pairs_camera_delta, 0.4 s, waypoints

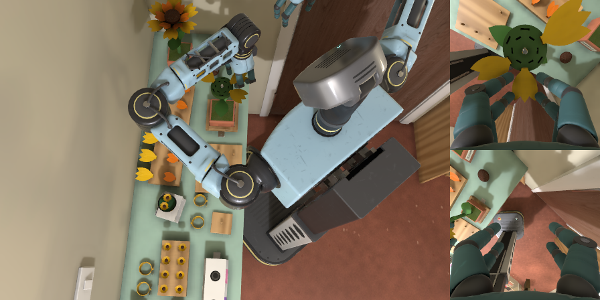R 203 -415 1105, -1 29 96, 79 -58 19, 74, tips 19 -45 131, 19 45 131, -19 45 131, -19 -45 131. L 41 -227 1136, -2 31 95, -43 -86 27, 33, tips 19 25 131, 19 -25 131, -19 -25 131, -19 25 131. Base. Camera 1284, 0 -30 -95

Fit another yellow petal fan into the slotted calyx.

R: position x=+0 y=+0 z=+0 grip=+1 thumb thumb_x=+0 thumb_y=-1 thumb_z=+0 index index_x=+0 index_y=+1 index_z=+0 middle middle_x=+0 middle_y=+1 middle_z=+0 ring ring_x=+0 ring_y=-1 ring_z=+0 | L: grip=+8 thumb thumb_x=+0 thumb_y=+4 thumb_z=-1 index index_x=+0 index_y=-4 index_z=+0 middle middle_x=+0 middle_y=-2 middle_z=+0 ring ring_x=+0 ring_y=+2 ring_z=+0 | base forward=+0 left=+0 turn_left=+0.0
